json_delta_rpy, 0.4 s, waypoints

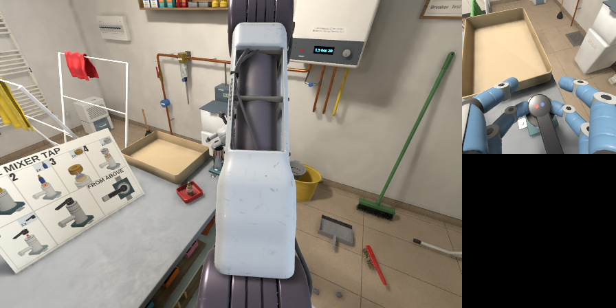R 623 -570 159, 71 -23 -67, -31 -95 0, 53, tips 19 -34 147, 18 35 147, -18 21 144, -18 -19 144. Camera 194 112 643, 38 -73 -57, -89 -46 0

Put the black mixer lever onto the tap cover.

{"arm": {"position": {"x": -0.1, "y": 0.0, "z": 0.1}, "rotation": {"roll": 0.1, "pitch": 0.1, "yaw": 0.0}, "thumb": {"thumb_x": 0.0, "thumb_y": 0.7, "thumb_z": 0.2}, "index": {"index_x": 0.0, "index_y": 0.3, "index_z": 0.0}, "middle": {"middle_x": 0.0, "middle_y": 11.0, "middle_z": -1.0}, "ring": {"ring_x": 0.0, "ring_y": -11.1, "ring_z": -1.0}}}
